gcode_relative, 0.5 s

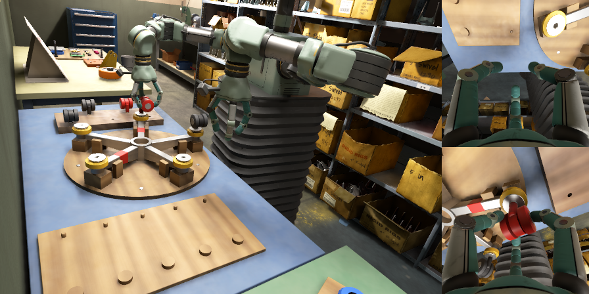R 491 -119 139, -7 3 -100, -79 -61 3, 50, tips 0 -30 144, 27 20 144, -30 20 146. L 363 358 220, 0 0 -100, 61 -79 0, 52, tips 0 34 147, 29 -17 147, -30 -17 147. Base. Camera 710 1035 523, -40 -81 -42, -91 39 12

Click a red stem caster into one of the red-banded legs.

T1 G91 G1 X0.7 Y-0.4 Z13.3 A0.0 B0.0 C0.0 S38.0
T1 M100 (thumb) 1.0 -32.7 15.8
T1 M100 (index) 38.9 25.8 26.3
T1 M100 (middle) -43.9 27.5 29.0
T2 G91 G1 X1.1 Y-0.1 Z-0.4 A0.0 B0.0 C0.0 S51.6
